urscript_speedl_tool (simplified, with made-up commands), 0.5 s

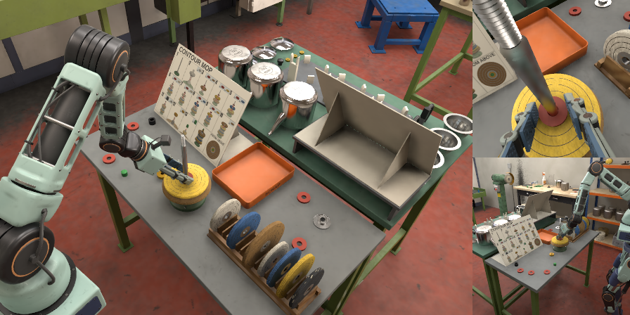R -132 923 828, 59 77 25, 39 -1 -92, 44. Base. Camera 1046, 3 71 70, 100 -4 0

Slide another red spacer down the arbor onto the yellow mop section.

speedl(in_tool([-0.002, 0.002, 0.001, 0.00, -0.01, 0.01]), a=5)
rq_move(143)
set_base([0.000, 0.000, 0.000])
